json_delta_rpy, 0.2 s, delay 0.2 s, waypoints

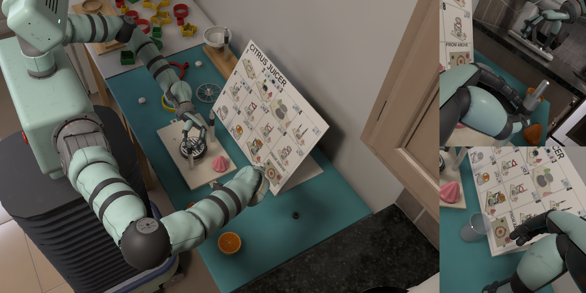R 392 -397 993, 0 1 -100, 76 65 0, 65, tips 12 0 104, 17 78 106, 4 78 105. L 327 -142 928, -68 -69 -23, -71 70 0, 12, tips 14 -28 104, 18 -52 104, 3 -52 103. Base. Camera 33 -878 1999, 28 52 -81, 88 -48 -1

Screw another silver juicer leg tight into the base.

{"right": {"position": {"x": 0.9, "y": 0.4, "z": -0.4}, "rotation": {"roll": -0.1, "pitch": -0.1, "yaw": -0.2}, "grip": 0.82, "thumb": {"thumb_x": 0.1, "thumb_y": -0.3, "thumb_z": -0.1}, "index": {"index_x": 1.0, "index_y": 0.9, "index_z": -0.1}, "middle": {"middle_x": 0.2, "middle_y": 0.7, "middle_z": 0.7}}, "left": {"position": {"x": 1.8, "y": 0.9, "z": 0.6}, "grip": 0.25, "thumb": {"thumb_x": 0.0, "thumb_y": 5.6, "thumb_z": -0.2}, "index": {"index_x": -0.1, "index_y": -4.4, "index_z": -0.2}, "middle": {"middle_x": 0.2, "middle_y": -5.3, "middle_z": 0.5}}, "base": {"forward": -0.1, "left": 0.2, "turn_left": 0.0}}
